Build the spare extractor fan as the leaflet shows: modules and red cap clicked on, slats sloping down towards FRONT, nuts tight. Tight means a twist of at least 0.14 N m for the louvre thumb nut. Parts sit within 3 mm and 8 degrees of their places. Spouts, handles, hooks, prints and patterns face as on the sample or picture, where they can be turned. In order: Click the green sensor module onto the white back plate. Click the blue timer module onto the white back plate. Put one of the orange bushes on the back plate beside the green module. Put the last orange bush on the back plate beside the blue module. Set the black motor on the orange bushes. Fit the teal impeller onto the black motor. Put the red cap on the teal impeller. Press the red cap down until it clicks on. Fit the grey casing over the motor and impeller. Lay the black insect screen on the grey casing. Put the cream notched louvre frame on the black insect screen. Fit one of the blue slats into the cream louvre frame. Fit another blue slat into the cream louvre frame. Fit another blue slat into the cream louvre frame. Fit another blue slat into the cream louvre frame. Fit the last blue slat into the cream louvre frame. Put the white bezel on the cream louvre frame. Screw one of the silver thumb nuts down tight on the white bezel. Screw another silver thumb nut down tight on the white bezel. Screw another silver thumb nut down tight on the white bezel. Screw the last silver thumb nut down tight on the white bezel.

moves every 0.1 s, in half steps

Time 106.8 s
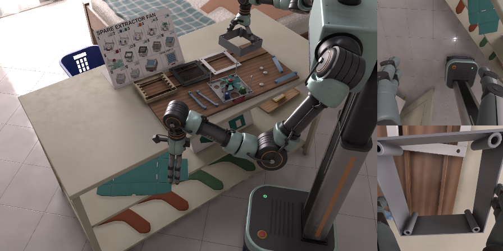C546 R562780686495600496437500578126t500407633i512589637m488589637e618700632 L484757452500600500520500598126t500575645i512426647m488426647e558724438

B545512501
B534509500
B519505500
hold
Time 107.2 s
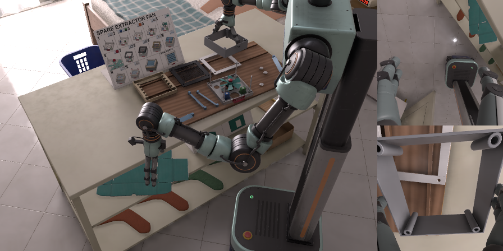C546 R546780685496600496437500578126t500407633i512589637m488589637e603699632 L468757452501600500520500598126t500575645i512426647m488426647e543724436

hold
hold
hold
hold
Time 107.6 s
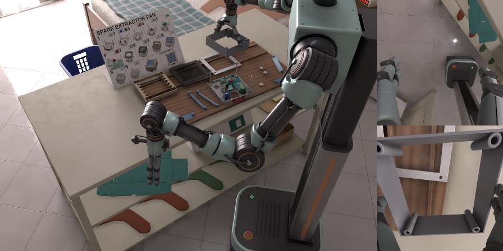C546 R548779685495600496437500578126t500407633i512589637m488589637e603700632 L470756451500600500520500598126t500575645i512426647m488426647e543724437

hold
hold
hold
hold
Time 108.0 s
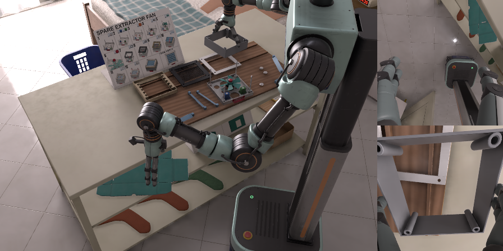C546 R546780685496600496437500578126t500407633i512589637m488589637e602700632 L469757451500600500520500598126t500575645i512426647m488426647e543724437

hold
R499486496i500492504
R496472491
R491456479500502500500
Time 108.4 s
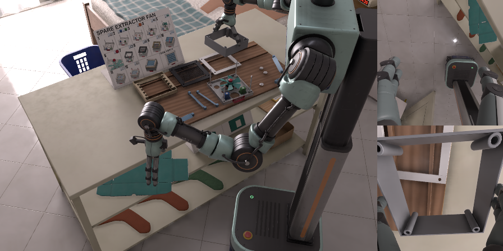C546 R546777685495600496437500578126t500407633i512589637m488589637e604699632 L469757451500600500520500598126t500575645i512426647m488426647e543724437

R485448462500504500500
R475448436502506498500
R464452414502508498500
R459462400500508498500
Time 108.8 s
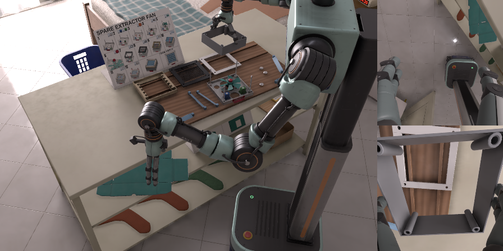C546 R542768675496600497440500580126t500407633i512589637m488589637e610695634 L469756452500600500520500598126t500575645i512426647m488426647e543724437

R460468394500508498500
R469472388500510498500
R483472387500510500500
R499474384500508500500
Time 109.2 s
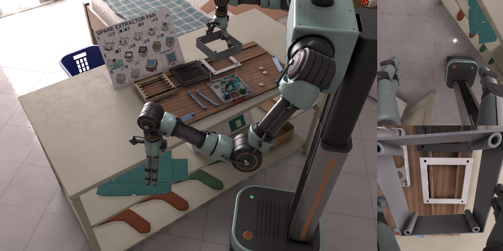C546 R533762650497600498446500584126t500407633i512589637m488589637e613698632 L469757451500600500520500598126t500575645i512426647m488426647e543724437

R513474384500508498500
R526474386500508498500
R533478392500508498500
R540484393500508498500
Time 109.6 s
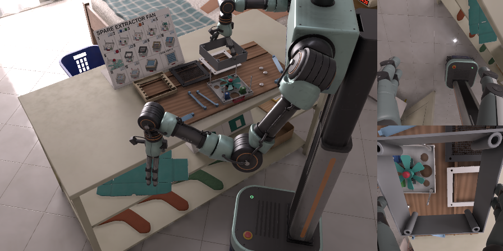C546 R538757626499600500451500587126t500407633i512589637m488589637e619699631 L469757451500600500520500598126t500575645i512426647m488426647e543724437

R541490397500508498500
R532502415500508498500
R526514433500506498500t500512507i500493504
R516520460
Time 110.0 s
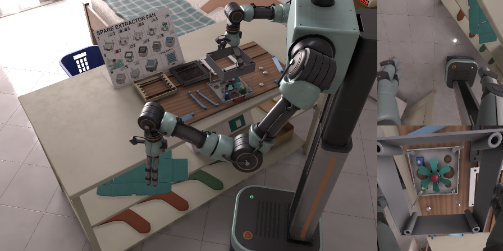C546 R545758607499600500457500590126t500407633i512589637m488589637e623709621 L469757451500600500520500598126t500575645i512426647m488426647e543724437

R508520482
R505514495
hold
hold
